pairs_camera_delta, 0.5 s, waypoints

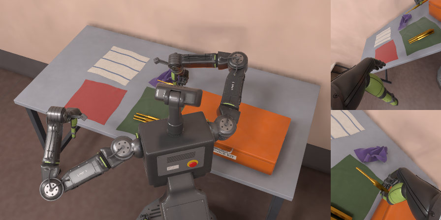R 58 -133 2005, -5 81 59, 33 -54 77, 11, tips 15 33 124, 21 59 125, 5 59 125, -13 55 121, -28 56 109. L -405 74 1742, 2 67 74, -12 73 -67, 96, tips 15 12 123, 21 -106 124, 4 -106 125, -13 -107 122, -28 -104 102. Base. Camera 1562, -2 -67 -74

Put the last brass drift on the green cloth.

R: position x=-107 y=+110 z=-12 rotation rx=-6.0 ry=-1.4 rz=+1.5 grip=-11 thumb thumb_x=+0 thumb_y=+19 thumb_z=-7 index index_x=-1 index_y=-13 index_z=-5 middle middle_x=-1 middle_y=-3 middle_z=-2 ring ring_x=+0 ring_y=-3 ring_z=-1 little little_x=+0 little_y=+0 little_z=+0 | L: position x=+0 y=+0 z=+0 rotation rx=+0.0 ry=-0.1 rz=+0.1 | base forward=+0 left=+0 turn_left=+0.0
